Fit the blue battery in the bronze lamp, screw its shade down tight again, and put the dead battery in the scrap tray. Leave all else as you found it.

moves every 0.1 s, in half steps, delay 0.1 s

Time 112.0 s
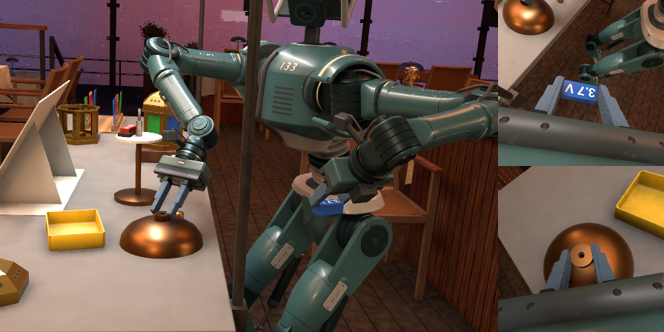C514 R460601552469569434410500543031e443527645 L538575510466567567589500545051e611533524

R500502500502500501521
hold
hold
R499500502500500500500
hold
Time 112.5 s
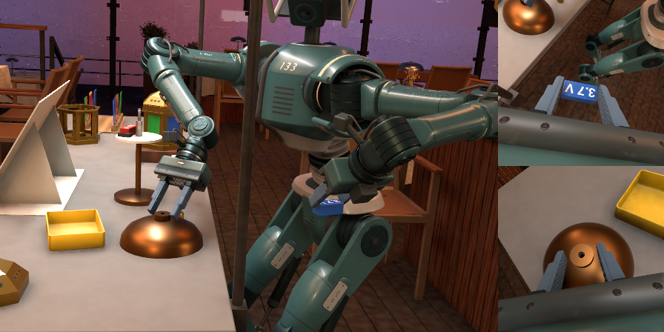C514 R460601552469569435410500543052e443527645 L538575510466567567589500545051e611533524

R500500500
R501488498
R500466500
R497438505500508500520e505452508
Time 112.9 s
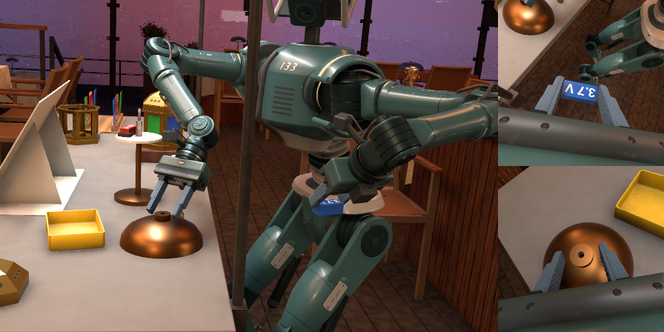C514 R460599552469569435410500543052e443525646 L538575510466567567589500545051e611533524

R492416509500518500500e510438506
R492402514500528500500e516434505
R489398517499534502500e520434505
R487396520499536502500e523436505
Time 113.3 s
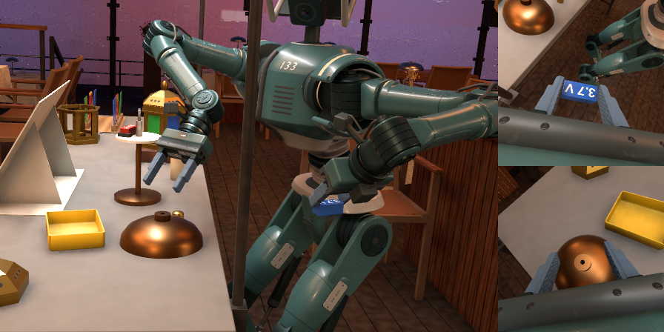C514 R458580555459569440418500557072e446511647 L538575510466567567589500545051e611533524

R486394522500536500500e524438508
R484400530500538500500e523444512
R479412541499538502500e520450517
R473428554499538502500e513456525
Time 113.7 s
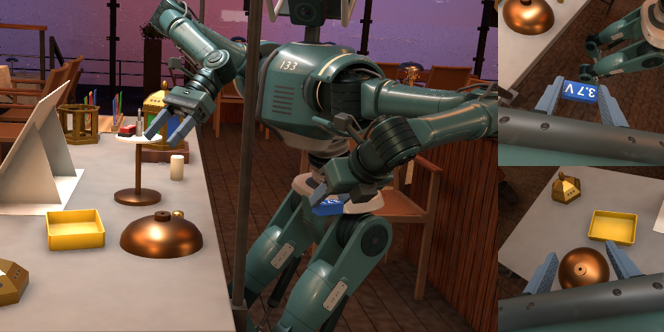C514 R455559561444568454436500577072e451499650 L539575510466567567589500545051e611533524

R469442565500538500500e508462533
R466460578500538500500
R460476591499538502500
R457488600499536502500
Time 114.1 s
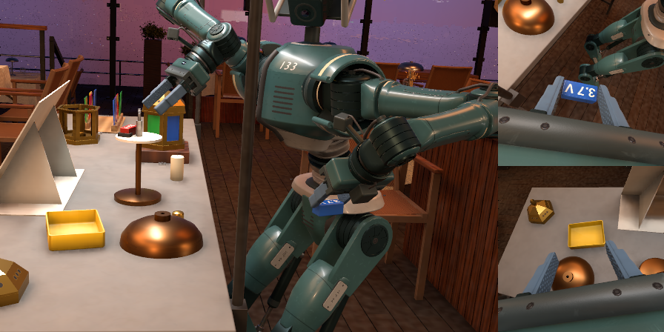C514 R448547576433568471460500592072e451492659 L539575510466567567589500545051e611532524

R455496606500536500500
R455500606500536500500e490490562
R456502605500538500500e493492561
R459504600502538501500e492498554
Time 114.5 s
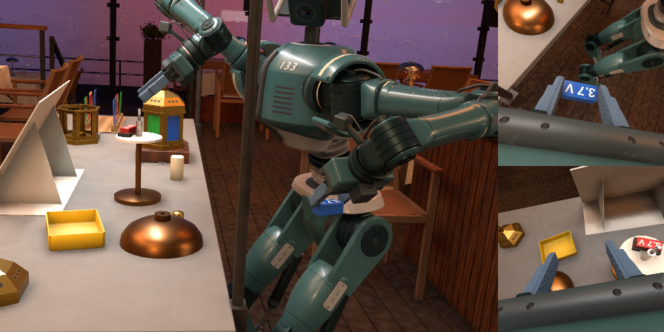C514 R438546599427567490486500599072e448490672 L538575510466567567589500545051e611532524

R463508590502538501500e491502544
R466518585500534500500e491508541
R467530583500528500500e488514546
R472538572500524500500e488518538
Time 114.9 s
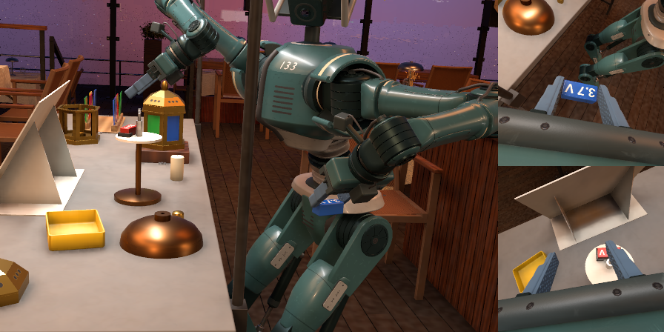C514 R431549618426567509512501599072e446492683 L539575510466567567589500545051e611532524

R480542551502520501500
R490534527502514501500
R496516510
hold
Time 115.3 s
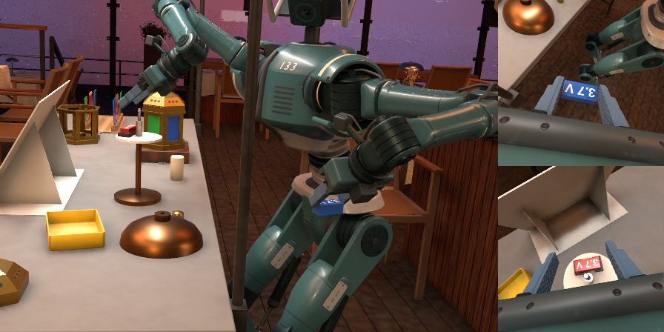C514 R427556628428567519525500597072e444495685 L538575510466567567589500545051e611532524

hold
R500518500
R500536500
R500550500
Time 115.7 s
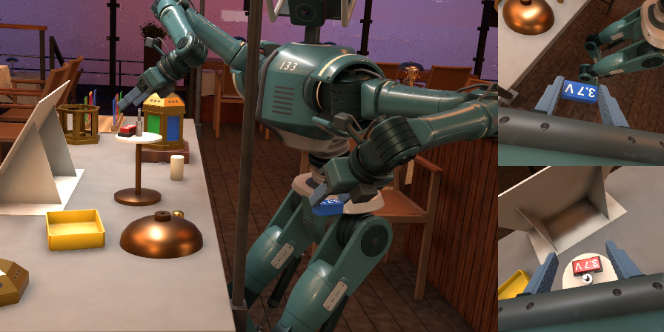C514 R427559628428567519525500597072e443497684 L539575510466567567589500545051e611532524

R500554500
R500546500
R500532500
R500516500
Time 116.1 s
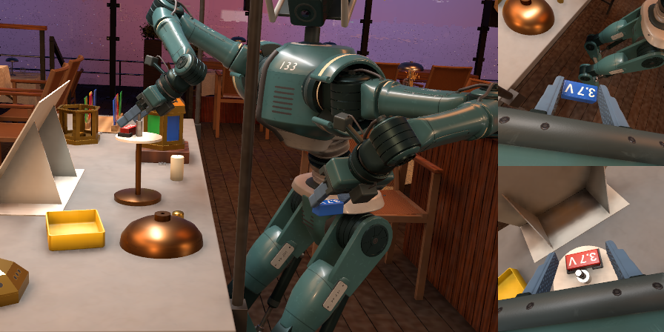C514 R426569628428567519525500597072e440502681 L538575510466567567589500545051e611532524

hold
hold
R500500500500498500460
R500500500500498500460
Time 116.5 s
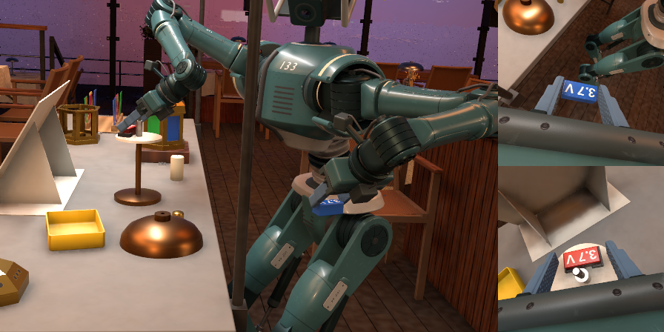C514 R427570628428567518525500597071e440502681 L538575510466567567589500545051e611532524

R500500500500500500460
R500500500500500500460
R500500500500500500460
R500500500500500500490
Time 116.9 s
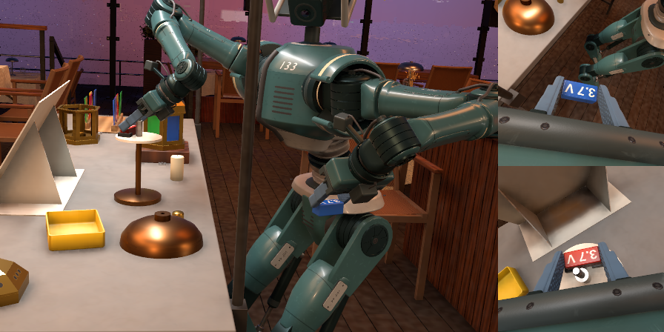C514 R427570628428567518524500597051e440502681 L538575510466567567589500545051e611532524

R500500500500500500490
R500500500500500500490
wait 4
R500476500
R500452500e514472516 L497498501
R502436501e518464521 L486492510500498500500
R499430502e519468523 L471486520500494500500
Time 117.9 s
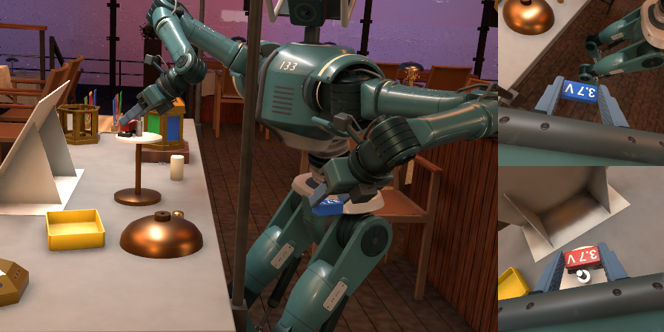C514 R427564628428567518524500597051e443497684 L538575510466567566589500545051e611532524

R494428506e520472529 L447474533500490500500
R487438513500498500500e516480538 L428464544500488500500
R465474537500492500500e505502567 L419460551500486500500
R446514561500484500500e499528596 L419460551500486500500
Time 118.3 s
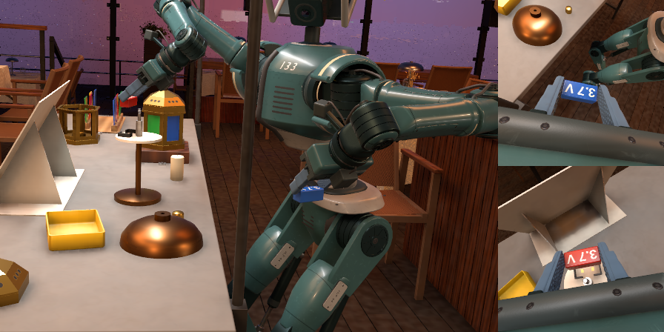C514 R424550630427567517523500597051e446494693 L525569518462567564586500551051e609533521

R434534572500482500500e501546612 L418458553500484500500
R432538575500480500500e512554613 L418460553502484501500
R435540575500480500500 L417460550501486503500
R435538575500482500500 L417460550499486502500
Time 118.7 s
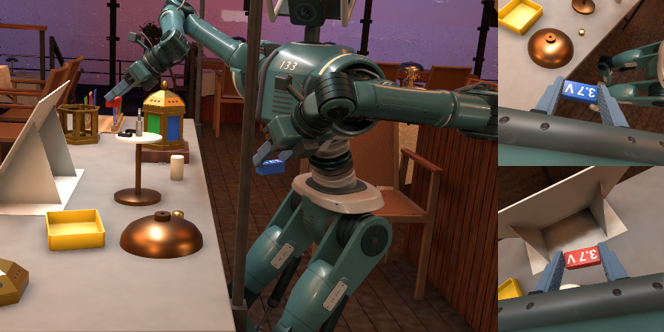C514 R410557645426567506509500600051e448505718 L507560529455567559579500561051e602533515

R435538575500482500500 L418462553500484500500
R435540575500480500500e545576591 L420464554500484500500
R435540575502480501500e547576579 L422466557500484500500
R435538575502482501500e547570565 L423470563502484501500
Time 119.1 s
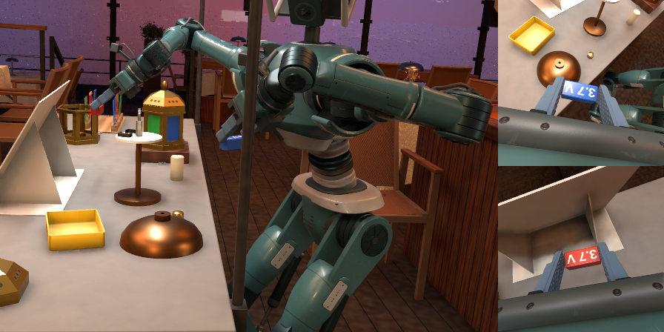C514 R396566661426567496495500600051e457521738 L489552540449567553572500569051e587535507

R437536571500482500500e545560552 L426478570501484503500
R442534567500484500500e537542535 L429484573499484502500
R458524549500488500500 L434488576500484500500
R473514528500492500500 L437494579500486500500
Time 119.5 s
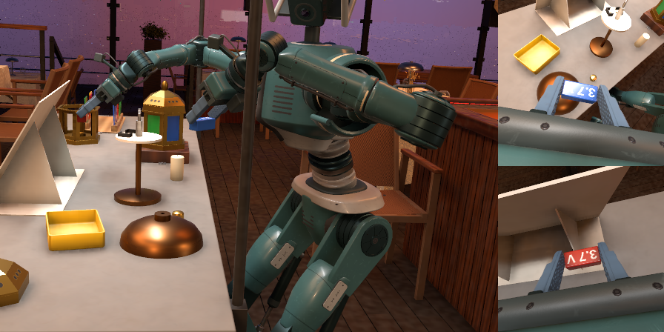C514 R383572675427567488483500599051e463530745 L475548553443567548565501576051e572535503

R488506511 L442500582500486500500
L443502585500484500500e391484505
L444504586500484500500e390478514
R500498500 L446504584500486500500
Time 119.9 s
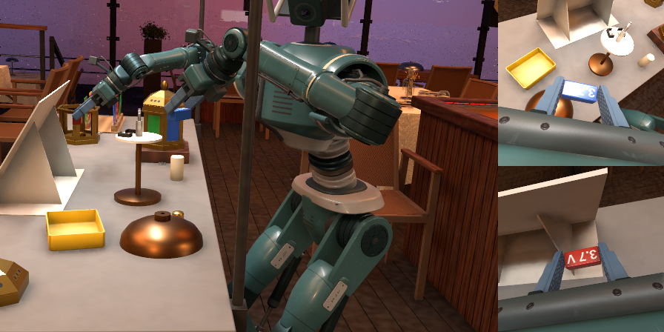C514 R380575679427567485480500598051e465532747 L461547571438567541556500583051e548534502

L444504583500484500500
L443504585500484500500
L443504585500484500500
L444504583500484500500
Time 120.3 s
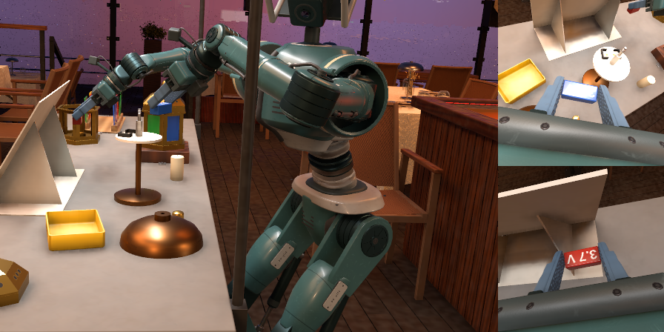C514 R380574679427567485480500598051e465532747 L447548592434567534545500589051e517528513

L444504583500484500500e407476574
L442504582500486500500
L442504582500486500500
L442504582500484500500
